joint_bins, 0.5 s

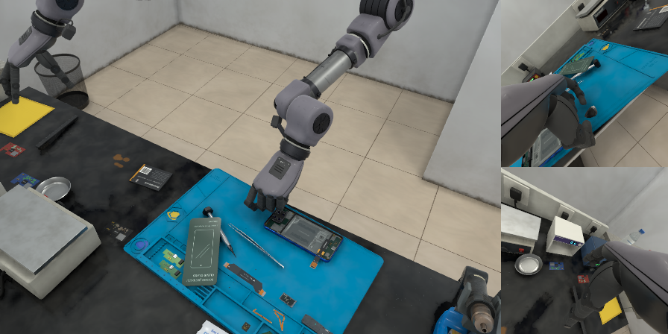R joints 19 -10 87 160 70 -167, 591 -102 198, 0 -2 -100, 98 -22 1, 96, tips 15 -12 123, 26 105 124, 5 106 125, -16 106 122, -40 102 103. L joints -26 12 94 2 -32 15, 306 358 12, 0 0 -100, -99 -13 0, 18, tips 15 -24 108, 23 -69 110, 5 -44 75, -11 -40 66, -27 -37 60. Torso joints 634. Base. Camera 696 785 694, -45 -56 -70, -78 63 0

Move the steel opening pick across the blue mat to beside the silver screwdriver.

128 128 128 128 128 128 255 128 128 128 128 128 128 128 128 128 128 128 128 128 128 128 135 124 117 136 133 111 48 128 128 128 128 128 128 128 128 128 128 128 128 128 128 128 128 128 128 128
